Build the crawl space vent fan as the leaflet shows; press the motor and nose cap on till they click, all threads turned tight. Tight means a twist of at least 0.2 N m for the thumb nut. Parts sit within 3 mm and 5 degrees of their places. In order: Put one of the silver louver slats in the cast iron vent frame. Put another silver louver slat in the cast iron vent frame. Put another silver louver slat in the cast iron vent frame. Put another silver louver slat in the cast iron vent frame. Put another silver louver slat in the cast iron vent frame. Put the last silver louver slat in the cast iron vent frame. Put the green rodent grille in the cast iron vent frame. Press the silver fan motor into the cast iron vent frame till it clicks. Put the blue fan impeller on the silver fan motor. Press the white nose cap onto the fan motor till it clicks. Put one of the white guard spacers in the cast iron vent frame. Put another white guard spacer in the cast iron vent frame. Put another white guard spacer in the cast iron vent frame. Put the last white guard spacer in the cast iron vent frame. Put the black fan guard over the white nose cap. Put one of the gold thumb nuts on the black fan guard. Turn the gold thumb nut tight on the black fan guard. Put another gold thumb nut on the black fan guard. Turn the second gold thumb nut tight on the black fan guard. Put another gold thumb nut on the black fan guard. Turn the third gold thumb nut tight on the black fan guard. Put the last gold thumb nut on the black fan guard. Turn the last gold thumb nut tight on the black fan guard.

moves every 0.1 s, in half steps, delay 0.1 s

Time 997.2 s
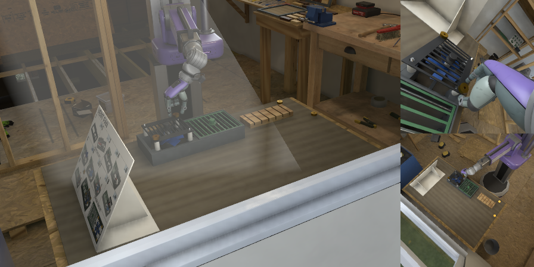C528 R462685640500600500406500465017t514523622i515575623m506535583r492531575l482531566e482633679

R550448516500486500500m500501501
R581466525500480500500
R604484532500476500500
R617496535502474499500
R618500537501472497500
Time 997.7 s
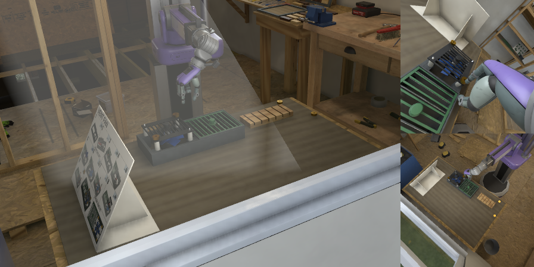C528 R478674646499600500412499452016t515523622i515572623m506536586r491532578l482532570e494624686

R616500538499472498500
R615500540499472498500
R615500545501472497500
R612500548501472497500
R607498553501472497500
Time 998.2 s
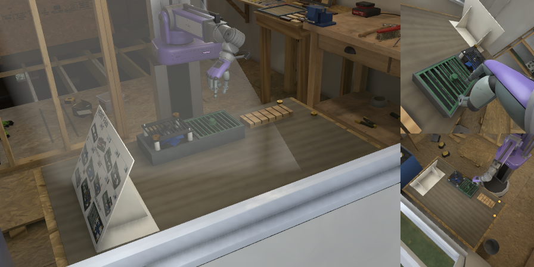C528 R510674656499600500427499431016t515523622i515572623m506537586r491532578l482532570e515624700

R606500558502472499500
R602500564502472499500
R599500568501472497500
R596498571501472497500
R595500577501472497500
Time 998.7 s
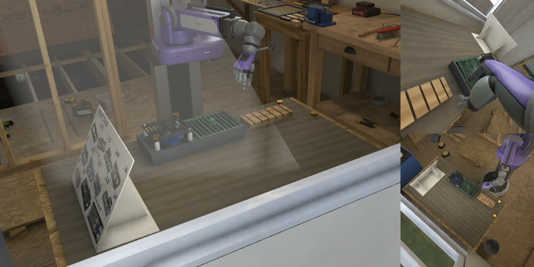C528 R538674673499600500447499415016t515523622i515572623m506537586r491532578l482532570e533624717

R592500580501474497500
R592500585502474499500
R592500585502472499500
R591500583501472497500
R579516571501476497500
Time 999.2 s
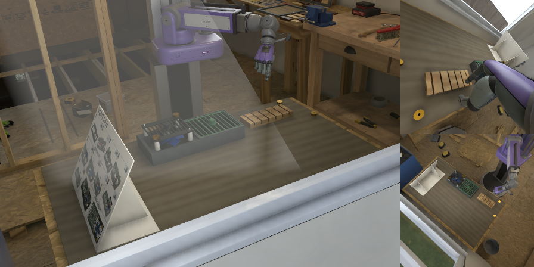C528 R564674695499600499470499405016t515523622i515572623m506537586r491532578l482532570e548624736

R558544552502482499500
R534570530504488498500
R512586512
R501586502
R497570499
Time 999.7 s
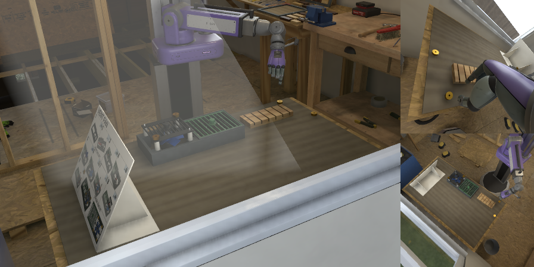C528 R578688707500600500484500401016t515523622i515572623m506537586r491532578l482532570e556635746

R497550499
R498528501
R498514501
R498506501
R497502499
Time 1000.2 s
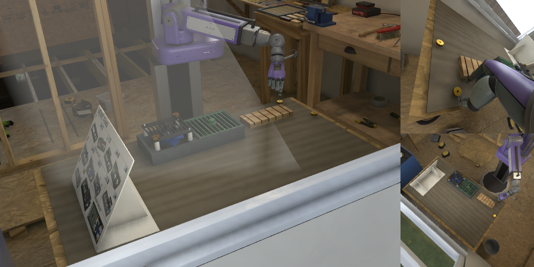C528 R578700707500600500484500401016t515523622i515572623m506537586r491532578l482532570e556645745

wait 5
R497498499
hold
hold
hold
R497508499
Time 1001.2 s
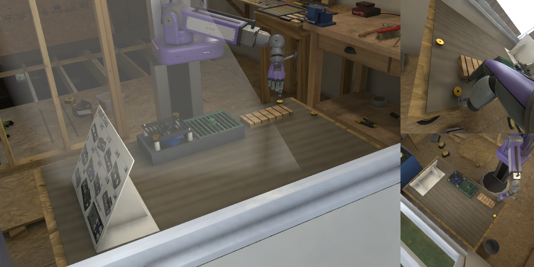C528 R577701707500600500484500401016t515523622i515572623m506537586r491532578l482532570e556645745

R497518499
R499524498
R499526498
R497528499498502501500
R497526499
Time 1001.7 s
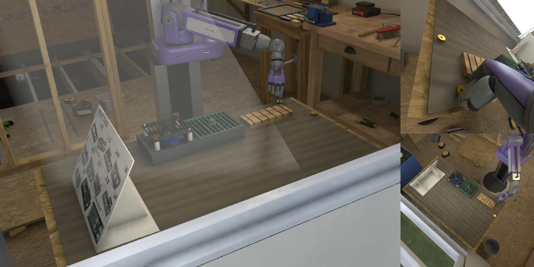C528 R577707706500600500484500401016t515523622i515572623m506537586r491532578l482532570e556650745

R497520499
R497514499
hold
hold
Rt500501500i500494499
Rt500505500i500491499
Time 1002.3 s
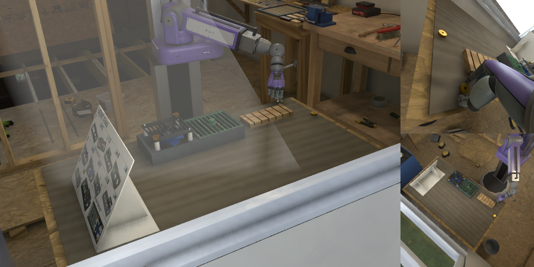C528 R577711706500600500483500401016t515523622i515572623m506537586r491532578l482532570e556654745

hold
Ri500498500
Rt500504500i500501500
Rt500504499i500499500
R499500498t501509497i501493498m500498497r500499496l501500498
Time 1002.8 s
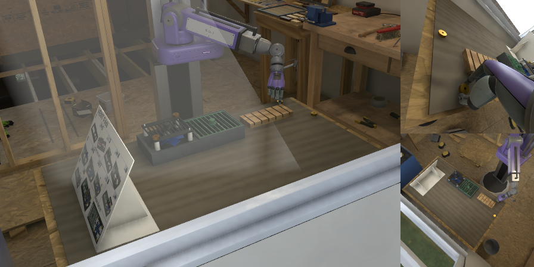C528 R577711706500600500483500401009t515527622i515566623m506537586r491532578l482532570e556654745

Rt502512496i502487498m500498496l501499496
Rm500498496r500499496l502499496
Rt501511497m500498496r500499496l502499496
Rt501513496i502486497m501498496r500499496l502500496
Rt501514496m501499496r500499496l501499496
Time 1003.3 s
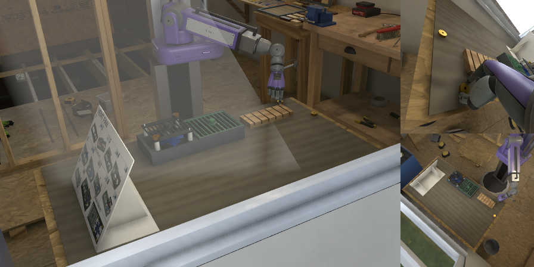C528 R577711706500600500483500401005t515529622i516564622m506534581r492531574l483531565e556654745

Rm500499496r500499496l501499496
R498494501i502488497m500499496r500499496l500500497
R498472501m500499496r500499496
R498444501m500499496r500499496l500500498
R497410499m500499496r500499496l500500498
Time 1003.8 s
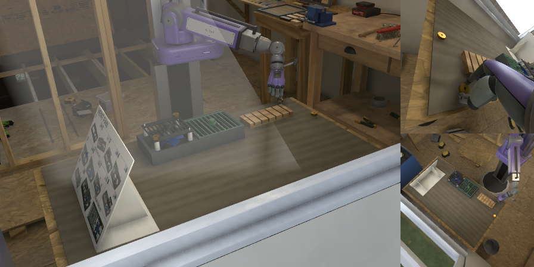C528 R577707706500600500483500401004t515528622i516563622m507532575r492529569l483530559e556652745

R497386499
R498374501m500500497r500500496l500501499
R498374501
R497374499
R496376497500498500500
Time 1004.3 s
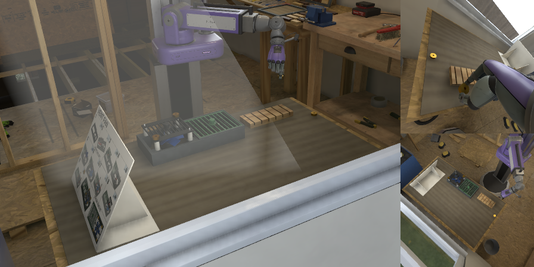C528 R577676706500600500483500401004t515528622i516563622m507532571r492528565l483531557e555628745

R489390487500494500500
R477410471500486500500
R457446443500474500500
R438476417500462500500
R426492402500454500500
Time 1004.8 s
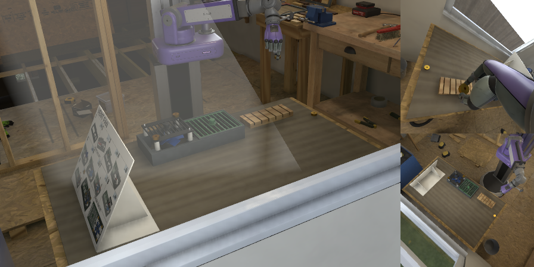C528 R571653697500600500498500400004t515528622i516563622m507532571r492529565l483531557e549608740

R423496400497452499500
R422498398497452499500
R422500398497452499500
R420500399497452499500
R419498401497452499500
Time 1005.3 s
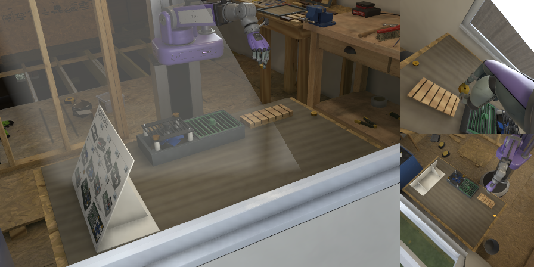C528 R551653670500600500542500409004t515528622i516563622m507532571r492529565l483531557e523607716

R415498406499452498500t503515496i501489497m500501499r500500498
R409498408499450498500
R408498415497450499500
R407498418497450499500
R404498420497450499500
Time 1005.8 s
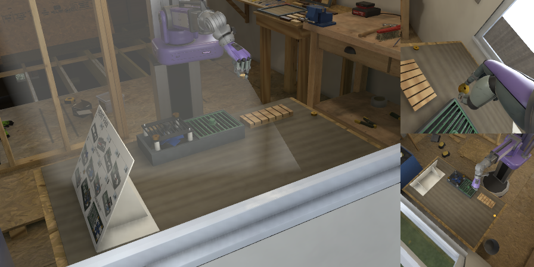C528 R528653645501600499578499438004t516528622i516563622m507533570r492528564l483531556e498607686

R399498420496450500500
R395496415492452502500
R394496409489454501500
R394498404486456502500
R393500403485458505500
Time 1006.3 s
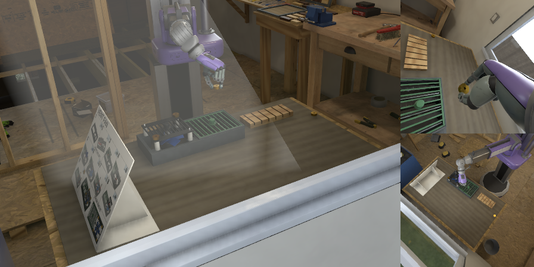C528 R501653621503600493598496479004t516528622i516563622m507533570r492528564l483531556e473607655

R396506413488456508500
R403516431495456507500
R427546468503462505500t500515495
R457574507512472506500
R481590525513482505500
